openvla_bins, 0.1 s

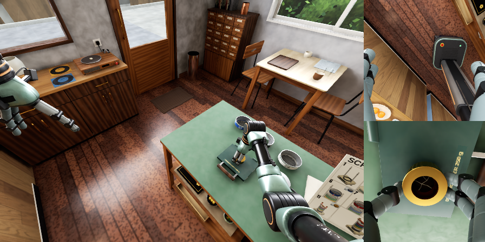R 310 194 824, 0 69 73, -66 55 -52, 49, tips 0 -33 145, 12 34 146, -12 32 146. L -367 17 412, 0 69 72, 100 -1 1, 126, tips 0 75 145, 12 -74 147, -12 -74 147. Base. Camera 782, 0 -69 -72

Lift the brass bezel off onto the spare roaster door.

128 126 125 128 128 128 68 128 128 128 128 128 128 128 128 128 128 128 128 128 128 128 255 128 128 128 128 128 128 128 128 128 128 128 128
